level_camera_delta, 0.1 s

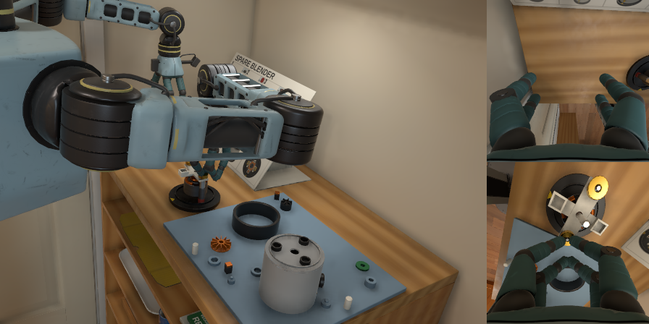R -27 477 905, 0 100 0, 50 0 87, 4, tips 18 -11 128, 19 10 129, -19 5 130, -19 -5 130. L -171 416 1191, 0 100 -1, 52 -1 -85, 91, tips 18 53 131, 19 -54 131, -19 -53 131, -19 53 131. Base. Camera 577, 5 44 90, 99 -10 0

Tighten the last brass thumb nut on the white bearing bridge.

R498502496499526500496t500521488i500467477m500465472r500535472 L500500500500500500501i500500500m500500500r500500500 B500500500
